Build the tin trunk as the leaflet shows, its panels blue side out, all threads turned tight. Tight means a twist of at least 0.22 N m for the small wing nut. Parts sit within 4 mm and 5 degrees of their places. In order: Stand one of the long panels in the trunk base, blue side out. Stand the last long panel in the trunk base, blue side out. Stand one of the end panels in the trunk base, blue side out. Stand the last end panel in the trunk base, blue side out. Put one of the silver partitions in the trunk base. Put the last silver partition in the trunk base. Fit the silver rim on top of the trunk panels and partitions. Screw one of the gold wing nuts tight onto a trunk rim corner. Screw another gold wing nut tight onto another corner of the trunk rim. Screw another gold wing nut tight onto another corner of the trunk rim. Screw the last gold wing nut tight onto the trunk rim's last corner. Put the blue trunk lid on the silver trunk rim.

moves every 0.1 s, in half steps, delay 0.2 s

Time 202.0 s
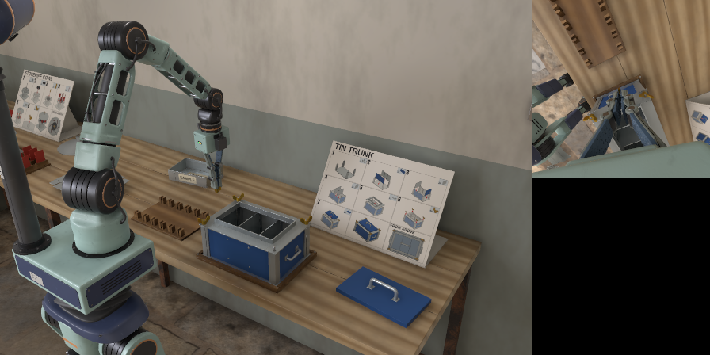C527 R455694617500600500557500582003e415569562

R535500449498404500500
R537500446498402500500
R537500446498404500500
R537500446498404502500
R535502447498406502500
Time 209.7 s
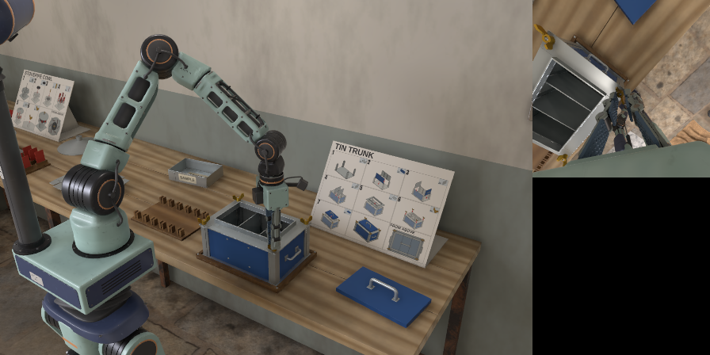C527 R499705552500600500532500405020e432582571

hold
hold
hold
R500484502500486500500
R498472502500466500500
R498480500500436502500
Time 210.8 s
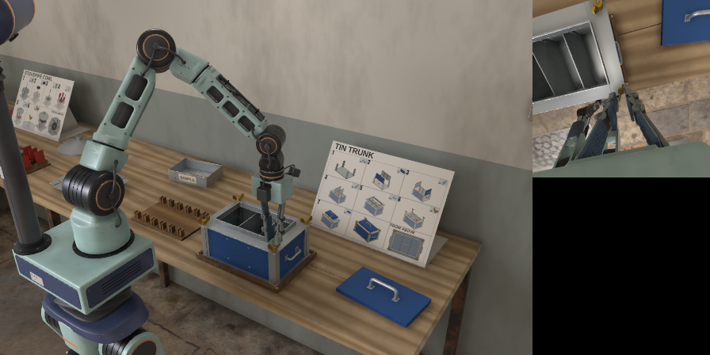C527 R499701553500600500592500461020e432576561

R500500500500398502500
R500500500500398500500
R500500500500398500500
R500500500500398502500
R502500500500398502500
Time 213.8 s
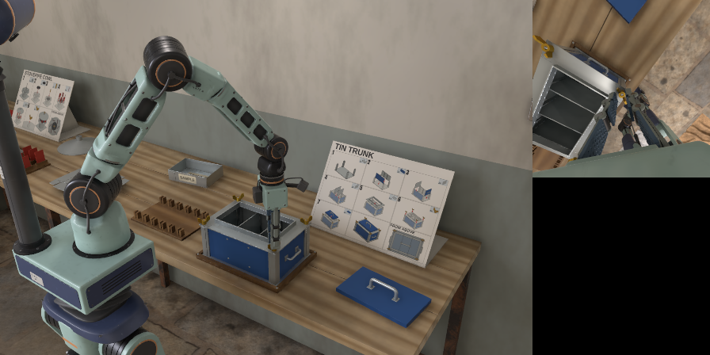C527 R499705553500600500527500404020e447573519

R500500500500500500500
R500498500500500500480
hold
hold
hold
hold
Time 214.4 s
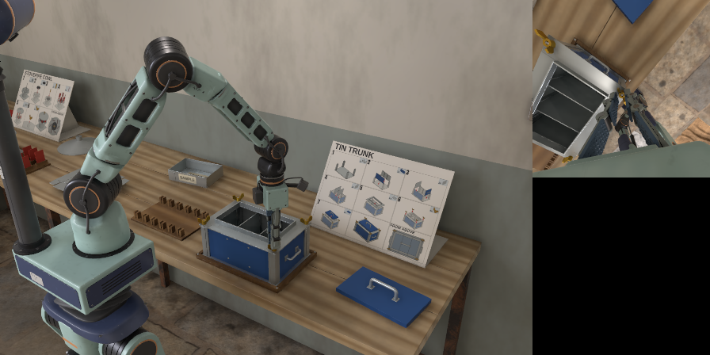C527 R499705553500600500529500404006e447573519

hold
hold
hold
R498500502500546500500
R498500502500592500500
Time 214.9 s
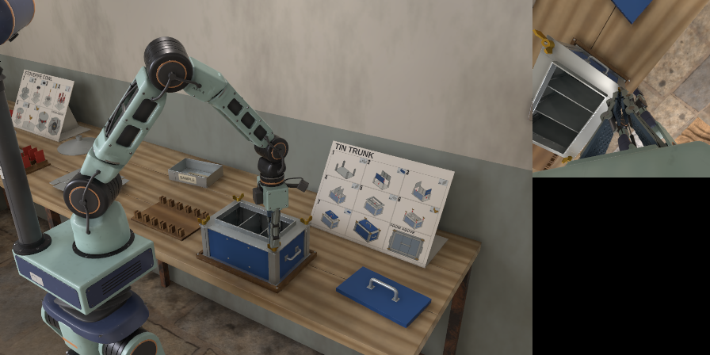C527 R499705552500600500529500404003e447573519

R498500502500606500500
R498500502500608500500
R498500502500610500500
R498500502500612500500
R498500500500610500500
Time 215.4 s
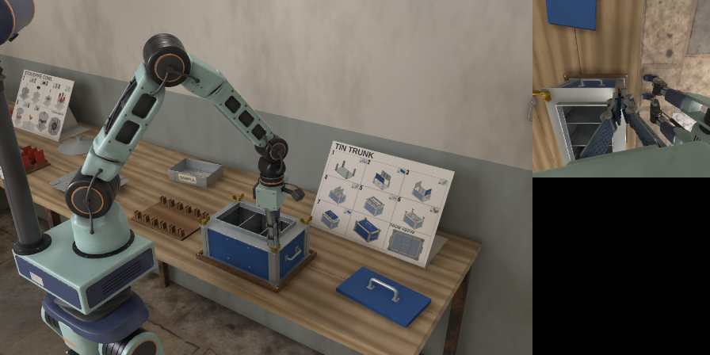C527 R499705553500600500446500416003e445572527

R498500500500610500500
R498500500500608500500
R498500500500610500500
R498500500500610500500
R498500500500608500500
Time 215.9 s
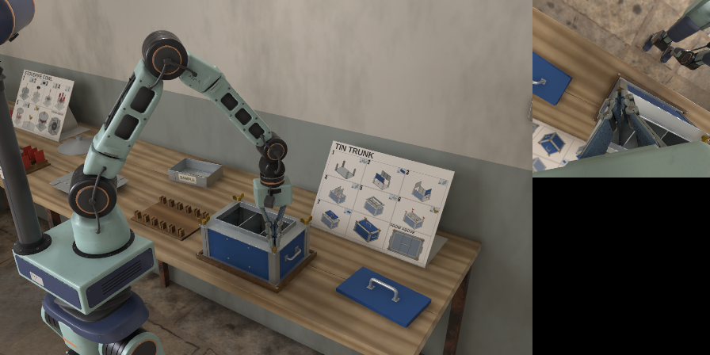C527 R499705553500600500400500504003e442571535

R498500500500608498500
R498500500500610498500
R500500500502608500500
R500500498502608500500e488504534
R498500498500610498500
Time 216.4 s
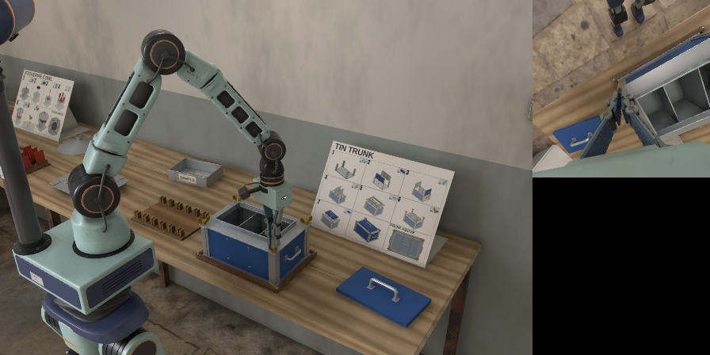C527 R499705553500600500453500588003e440572543

R498500498498608498500
R498500498500610498500
R498500498500608498500
R498500498498608498500
R498500498498610498500
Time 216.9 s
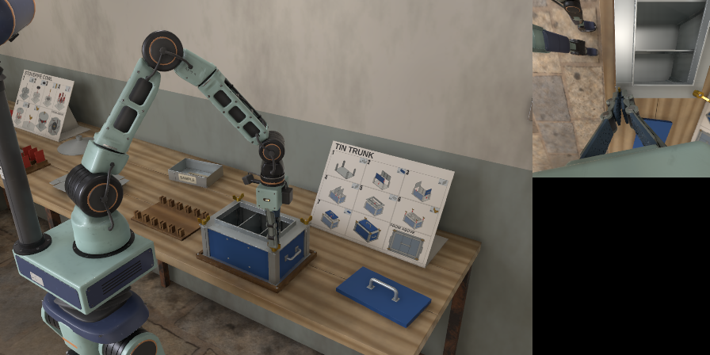C527 R499705553500600501553499585003e437574552

R498500498498610498500
R497500496498610498500
R497500496498608500500
R497498496498610500500
R497498496498610498500
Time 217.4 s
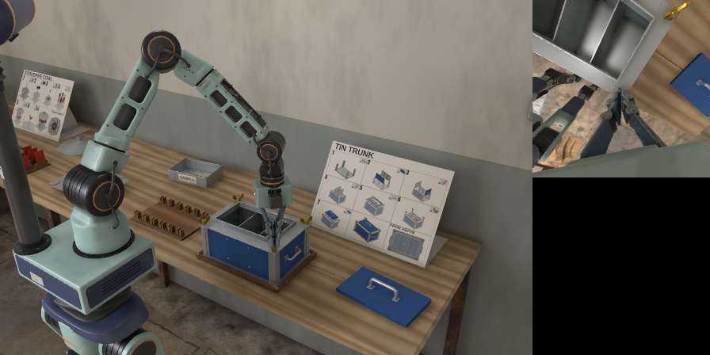C527 R499705553500600501600500497003e435578562

R497498496498610498500
R497498496498606500500
R497498496500600500514
R495498497500564500500
R498500498498520500500
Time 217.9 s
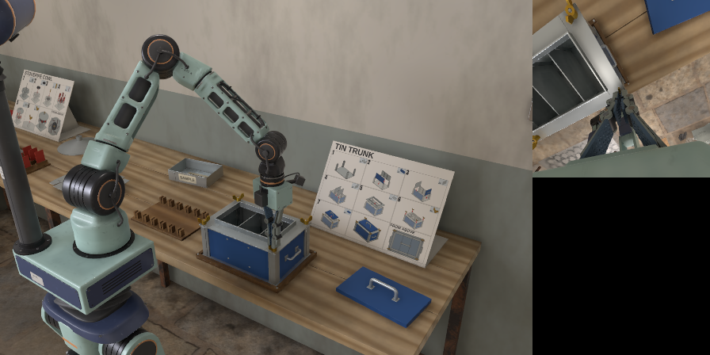C527 R500706553500600501549501413004e432584573

hold
hold
R500500500500500500500
hold
hold
R500484498500484500500
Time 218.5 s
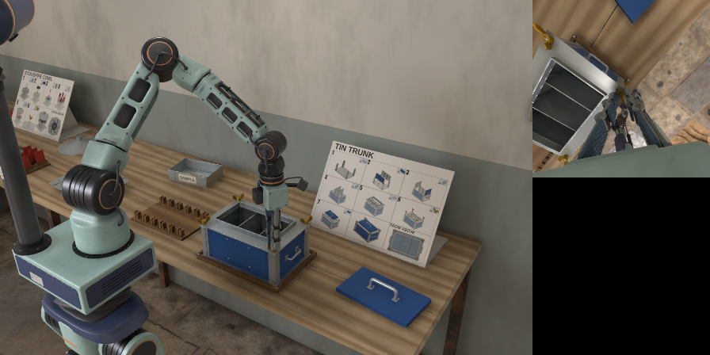C527 R499705553500600500532500405020e432585574

R500472498500464500500
R500480500500436500500
R500494500500410502500
R500500500498400502500
R502500500500400500500
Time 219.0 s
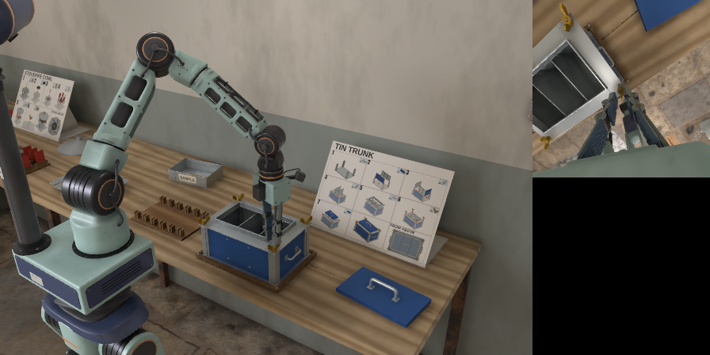C527 R499701553500600501572501430020e431579568

R500500502500398502500
R500500500500400502500
R500500500500398500500
R500500500500398500500
R500500500500398502500
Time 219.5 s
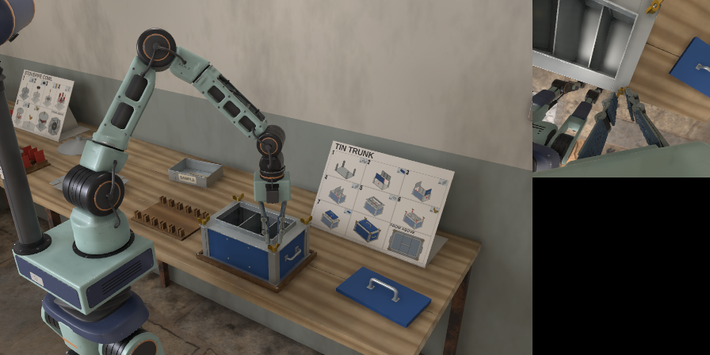C527 R499701553500600500598500520020e433574558

R502500500500396502500
R500500500500398502500
R500500500500398500500
R500500500500396500500
R500500500500396502500
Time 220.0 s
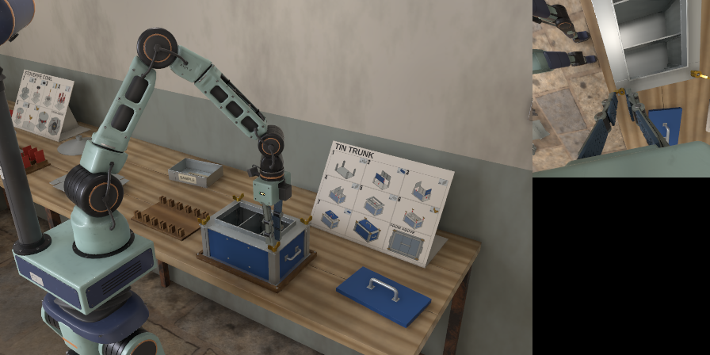C527 R499701553500600500538500592020e436572549

R500500502500398502500
R500500502500400500500
R500500500500400500500
R500500500500396500500
R500500500500398500500
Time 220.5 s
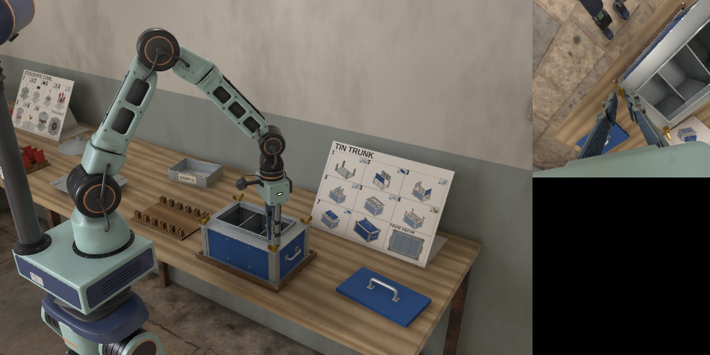C527 R499701553500600500445500583020e438570541

R500500500498398500500
R500500500498396502500e506500483
R500500500500398502500
R500502500500400500500
R500500500500396500500
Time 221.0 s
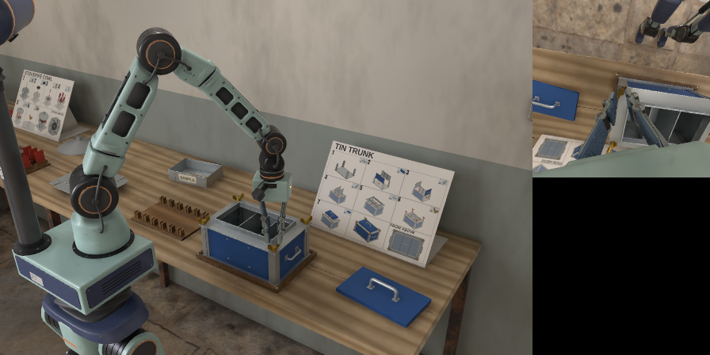C527 R499701553500600500400500500020e440570535

R500500500500398500500
R500500500500398500500
R498500500500398502500
R500500500500398502500
R502500500500400500500
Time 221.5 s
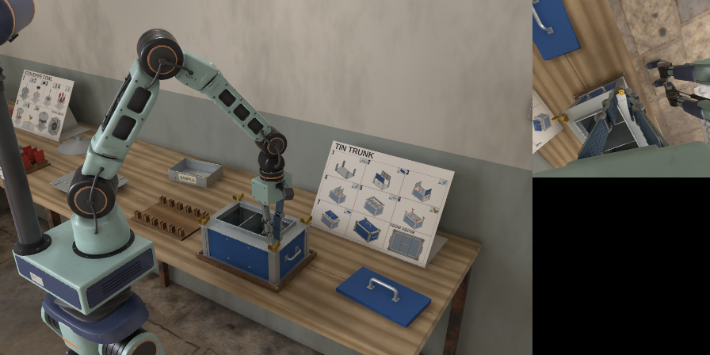C527 R499701553500600500445500416020e442570528

R500502502500404498500
R498512500500426500500
R500522500500452500500
R502520502500468500500
R500512500500476500500e514508484
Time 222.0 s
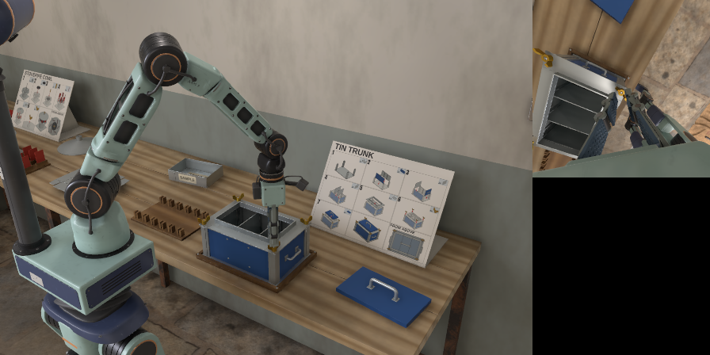C527 R499704553500600500518500402020e445572522

R500504500500488500500
hold
hold
R500500500500500500480
hold
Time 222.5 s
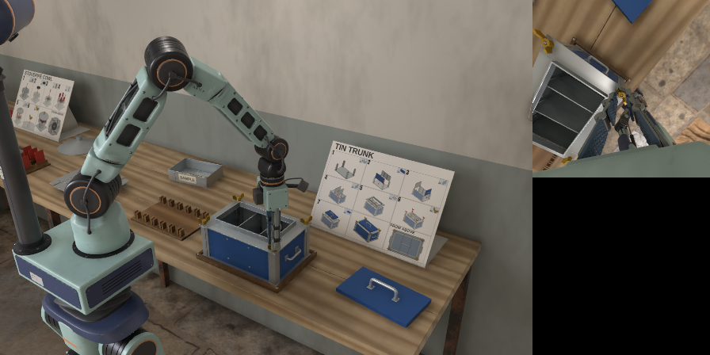C527 R499705553500600500529500404020e447573520

R500500500
hold
hold
hold
hold
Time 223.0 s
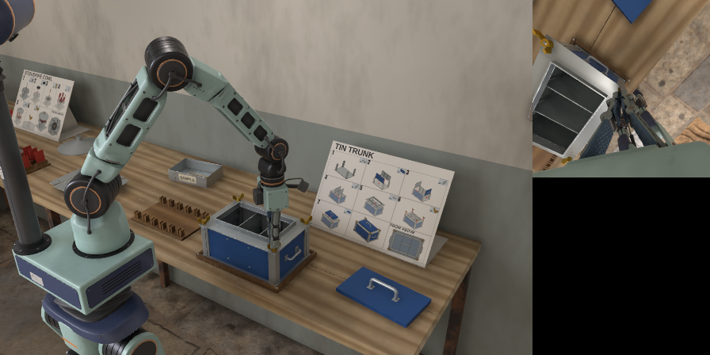C527 R499706553500600500529500404003e447573520

hold
R498498502502546500500
R498498502502590500500
R498498502500606500500
R498498502500608500500
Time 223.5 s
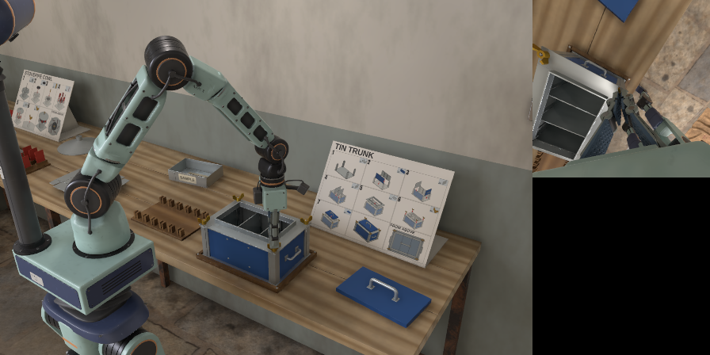C527 R499706552500600501496501400003e446573523

R498498502500608500500
R498498502500610500500
R498498502500608500500
R498498500500608500500
R498498500500610500500
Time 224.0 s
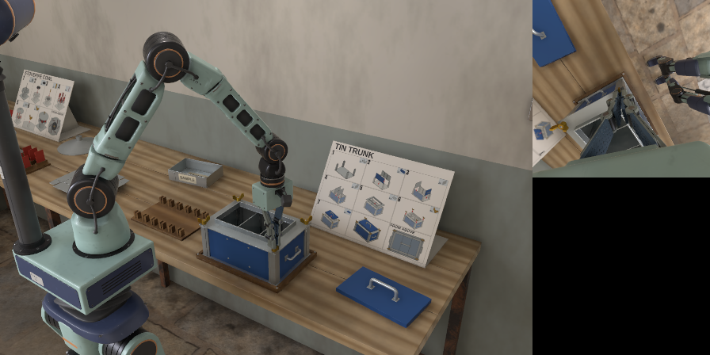C527 R499706553500600500413500452003e444572531

R498498500500610500500
R498498500500608500500
R498498500500608500500
R498498500500606500500
R500498500500608498500
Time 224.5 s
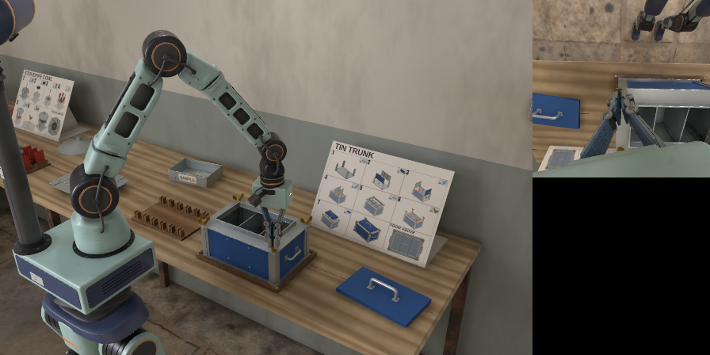C527 R499706553500600500414500550003e441572539

R500498500500608498500
R500498500500608498500
R500498498500606498500
R500498498500606498500
R500498498500610498500
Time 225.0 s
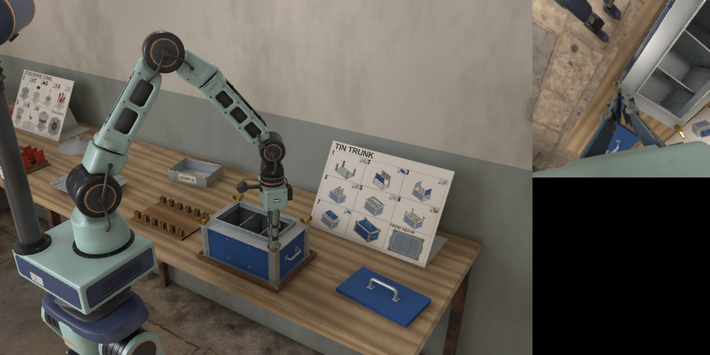C527 R499706553499600500498500600003e439573547

R498498498500606498500
R498498498500608498500
R498498498498608498500
R498498498498608498500
R497498496498606498500
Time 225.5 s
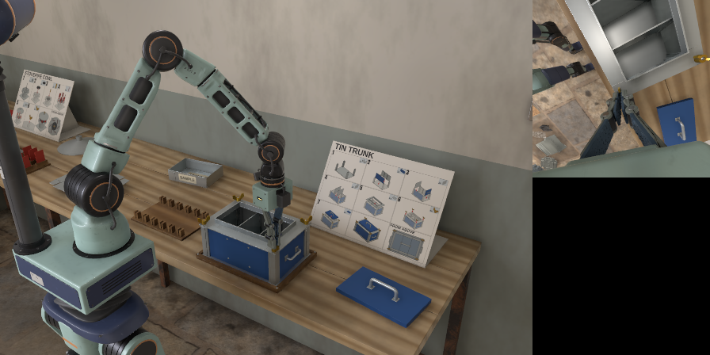C527 R499706553499600501585500552003e437575556

R497498496498608498500
R497496496498610498500
R497496496498606500500
R497496496498608500500
R497496496498606500500
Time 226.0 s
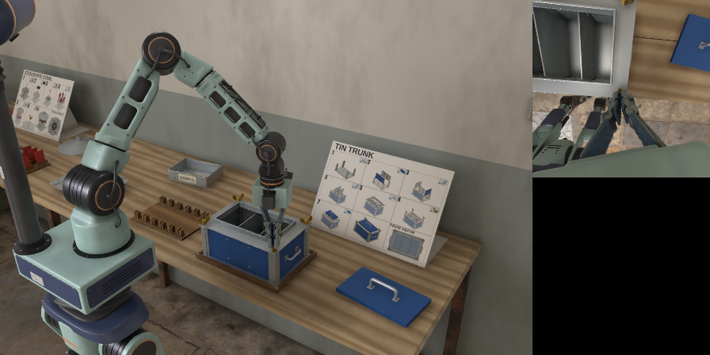C527 R500706553500600501589501455003e434580566

R495496497498606498500
R495496497498598498500
R495496497498586500500
R495496497500566500500
R495496497500548500500
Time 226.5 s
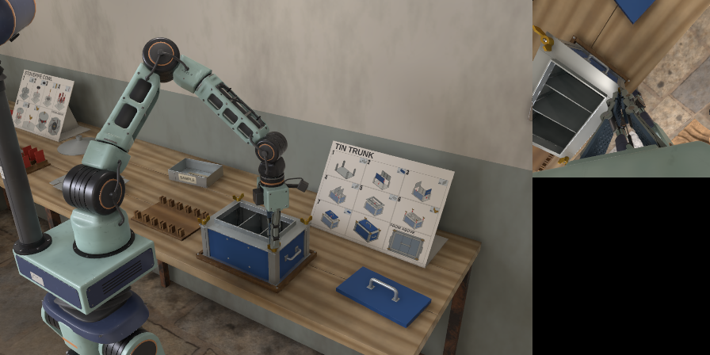C527 R500706553500600501517501401003e431586576

R495496497498532500500
R495496497498520500500
R495496497500510500500
hold
hold
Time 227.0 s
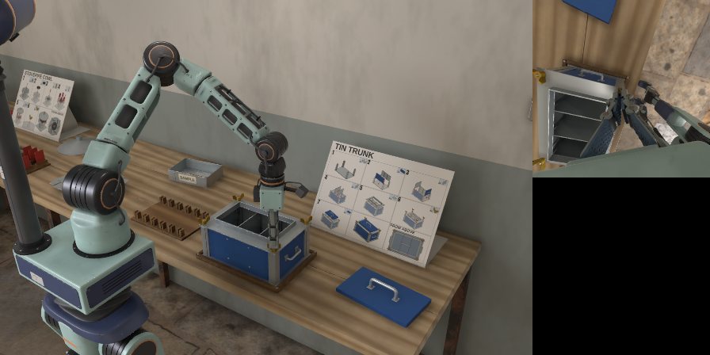C527 R500706553500600501490501400003e431589579

R495496497498502500511
hold
hold
hold
hold
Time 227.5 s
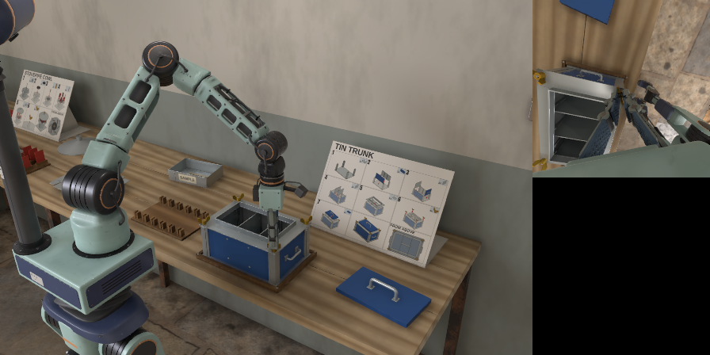C527 R499705553500600500489500401017e430588579

hold
R500488500500500500514
R500464500
R500448500500500500521
R500446498
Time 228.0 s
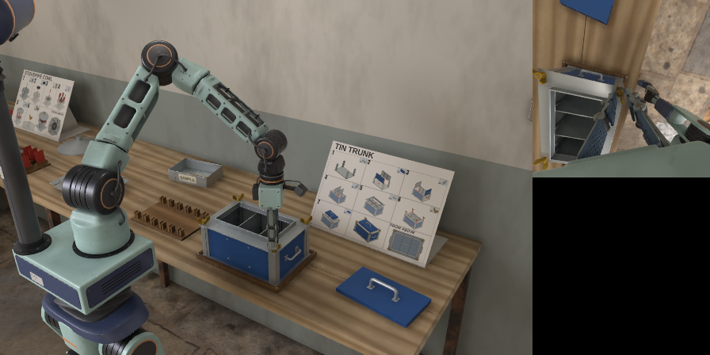C527 R499702553500600500489500401031e429587578

R500462500
R500484500
hold
hold
hold
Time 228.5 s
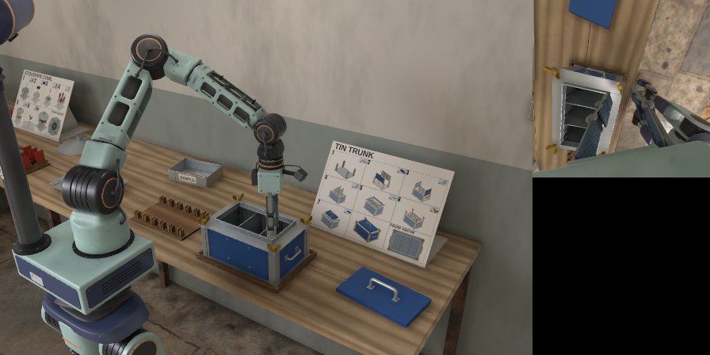C527 R499694553500600500489500401043e425583576

B500498500
B500496500
B501494500
B501492500
B501489500
B501487500
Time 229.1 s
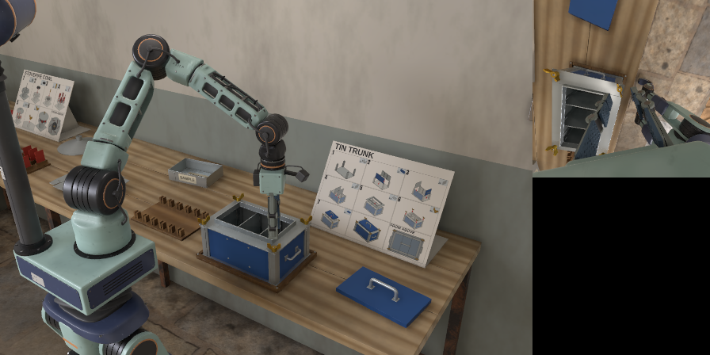C527 R501694552500600500489500401043e428583575

B501485500
B501483500
B501481500
B501480500
B501478500
